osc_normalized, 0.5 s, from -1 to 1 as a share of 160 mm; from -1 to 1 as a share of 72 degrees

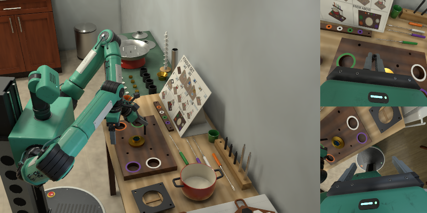R 402 -135 300, 0 0 -100, 0 -100 0, 110. L 502 182 109, 66 23 -72, 33 -95 0, 11. Base. Camera 623 -1348 1309, -2 81 -58, 100 4 2

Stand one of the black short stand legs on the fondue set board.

[0.000, 0.000, 0.000, 0.000, 0.000, 0.000, -1.00, 0.001, 0.002, -0.078, 0.000, 0.000, 0.000, 1.00, 0.000, 0.000, 0.000]
